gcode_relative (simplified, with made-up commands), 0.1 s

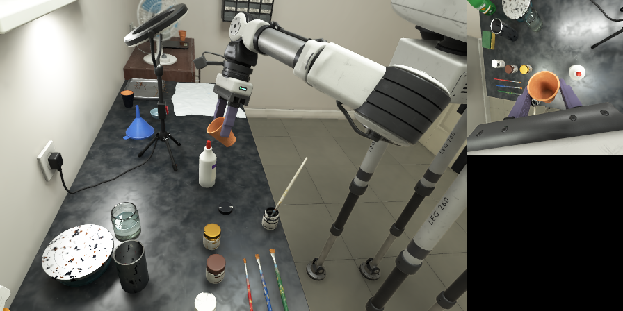R 666 -8 234, 22 28 -93, 27 -94 -22, 52. Camera 720 576 577, -13 -80 -58, -99 9 9

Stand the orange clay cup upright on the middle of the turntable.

G91 G1 X18.7 Y12.9 Z-4.9 A-0.1 B-2.3 C0.6 S46.5
